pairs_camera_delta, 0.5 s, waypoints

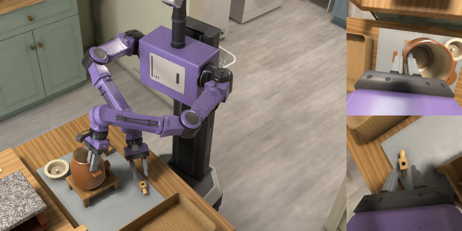R -136 241 1876, 16 97 19, -94 20 -26, 37. L -308 194 1726, -23 93 30, -62 -37 69, 14. Base. Camera 1498, 2 -75 -66

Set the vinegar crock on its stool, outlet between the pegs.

R: position x=+0 y=+0 z=+1 rotation rx=+0.0 ry=+0.4 rz=+0.0 | L: position x=+0 y=-1 z=+1 rotation rx=+0.4 ry=-0.2 rz=+0.2 grip=+16 | base forward=+0 left=+0 turn_left=-0.1
